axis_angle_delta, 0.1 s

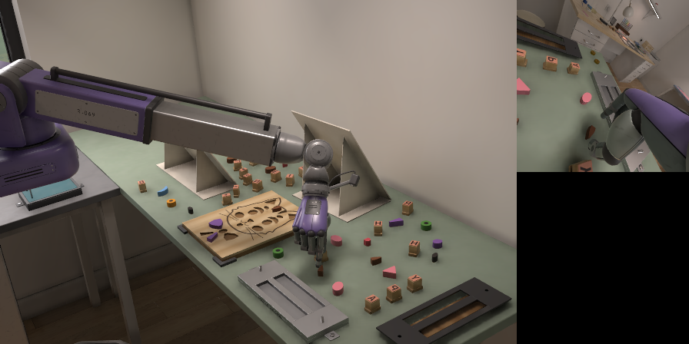R 569 -531 52, 0 0 -100, -67 -75 0, 23, tips 15 18 122, 15 77 123, 6 36 87, -9 31 78, -19 32 70. Base. Camera -75 -1682 883, 37 83 -42, 89 -44 -9

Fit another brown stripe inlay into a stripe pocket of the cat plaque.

position: 0.0 0.0 -1.7; gripper: 1.9; thumb: 0.0 0.3 0.1; index: 0.0 -0.3 0.0; middle: 0.0 0.0 -0.1; ring: 0.0 0.0 0.0; little: 0.1 0.0 0.0
base: 0.0 0.0 0.0
